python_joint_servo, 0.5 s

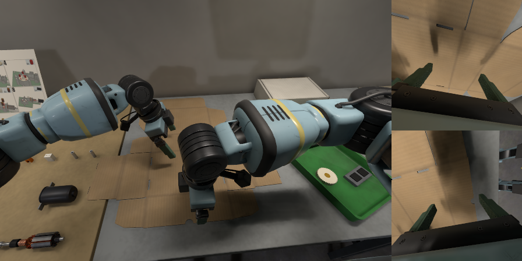R joints 108 20 -95 120 79 -87 10, 365 -31 59, 6 0 -100, -100 0 -6, 101. L joints 101 22 -83 79 89 -74 -36, 565 39 55, 1 -34 -94, 100 0 1, 110. Torso joints 435. Base. Head -5 46. Camera 179 -7 496, 69 -6 -72, -9 -100 0
right.servo_j([1.887, 0.353, -1.651, 2.094, 1.375, -1.526, 0.178])
right.gripper.move(0.101)
left.servo_j([1.767, 0.383, -1.445, 1.378, 1.559, -1.288, -0.622])
left.gripper.move(0.110)
torso.move(0.435)
base.move(0.000, 0.000, 0.000)
head.move(-0.088, 0.804)

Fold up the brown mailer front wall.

right.servo_j([1.807, 0.348, -1.724, 2.052, 1.263, -1.466, 0.163])
left.servo_j([1.687, 0.375, -1.473, 1.344, 1.508, -1.211, -0.648])
